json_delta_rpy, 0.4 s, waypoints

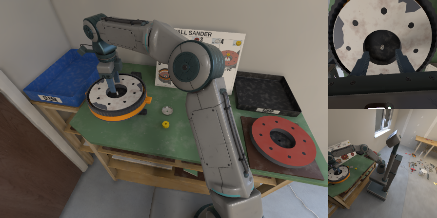R 482 434 166, -1 0 -100, 100 9 -1, 54. Base. Head 8 48. Camera 2 162 591, 66 9 -75, 14 -99 0

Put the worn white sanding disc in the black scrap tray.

{"arm": {"position": {"x": -0.1, "y": 1.5, "z": -3.2}, "rotation": {"roll": 0.2, "pitch": -0.1, "yaw": 0.0}}, "base": {"forward": 0.2, "left": 0.0, "turn_left": 0.0}}
